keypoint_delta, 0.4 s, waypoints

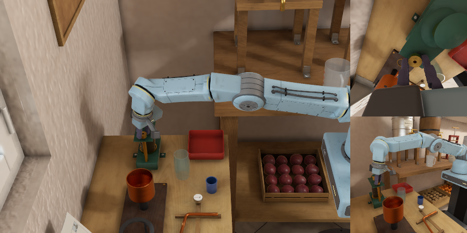R -183 1053 1228, -18 98 8, 71 7 70, 25. Camera 1224, -4 62 78, 100 6 0

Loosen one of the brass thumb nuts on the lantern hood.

R503501505543506477480499489
